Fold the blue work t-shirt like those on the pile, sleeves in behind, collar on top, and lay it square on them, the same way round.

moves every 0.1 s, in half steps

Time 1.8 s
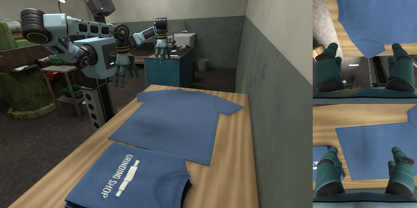C528 R459570445500600500547500588112t519434631i519566631m481566631r481434631e388503416 L507567526500600500453500411112t519566631i519434631m481434631r481566631e508525602

R499500501 L499500501
hold
Re504494499 Le501496499
Re504488499 Le501492501
Re506482497 Le501486501
Re507476496 Le503482503
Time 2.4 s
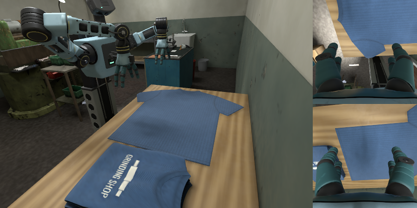C528 R459570445500600500547500588112t519434631i519566631m481566631r481434631e389502416 L507568526500600500453500412112t519566631i519434631m481434631r481566631e508524602

Re511470494 Le503476503
R497502500e513464493 L499502501e504472501
Re516460493 Le504470501
Re516456493 Le504468501
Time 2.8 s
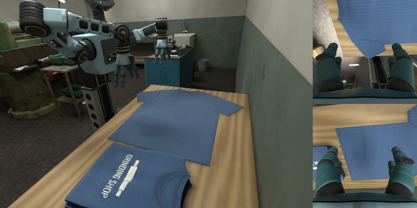C528 R459570444500600500547500588112t519434631i519566631m481566631r481434631e390497415 L507568526500600500453500412112t519566631i519434631m481434631r481566631e509520602

Re518454493 Le504466501
R497498503e520452494 Le504464501
Re521452493 Le504462501
Re523452494 L497498500e504462499
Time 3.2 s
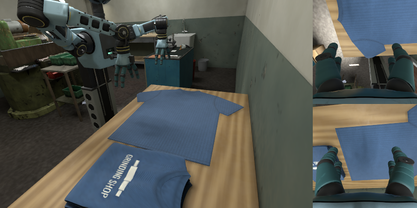C528 R459570444500600500547500588112t519434631i519566631m481566631r481434631e393489414 L507568526500600500453500412112t519566631i519434631m481434631r481566631e509514603

Re523454494 Le504464499
Re521458496 Le504468499
Re520464497 Le503472500
Re517470497 L497498503e503476500
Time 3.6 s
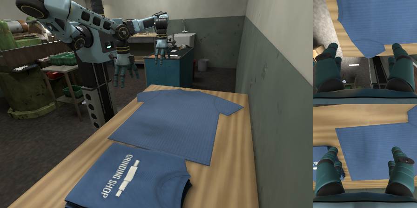C528 R459570444499600500547500588112t519434631i519566631m481566631r481434631e397482414 L507568526500600500453500412112t519566631i519434631m481434631r481566631e510508602

R499496501e514476497 Le501480499
Re511482497 L497496503
hold
hold
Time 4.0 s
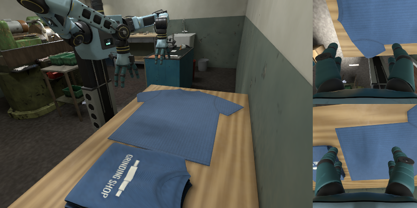C528 R459570445500600500547500588112t519434631i519566631m481566631r481434631e399479413 L507568526500600500453500412112t519566631i519434631m481434631r481566631e510506602

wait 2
R497498500
R497496492499504499500
R493494476496512499500e487494501
R489492458493520499500e476492501
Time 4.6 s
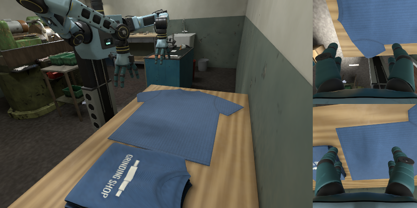C528 R459570443500600499548500587112t519434631i519566631m481566631r481434631e398479413 L507568526500600500453500412112t519566631i519434631m481434631r481566631e510505602

R482488439490530496500e460490503
R475484421489540494500e445492504
R466482407487550493500e432494505
R456482397487560493500e422500507
